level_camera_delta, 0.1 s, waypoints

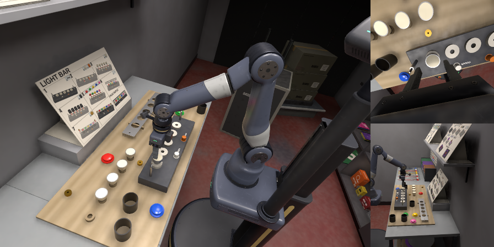R -1 640 583, 0 100 0, 28 0 96, 59. Base. Camera 795, 11 63 77, 99 -17 0

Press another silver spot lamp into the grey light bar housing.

R481485484500500500500 B500500500
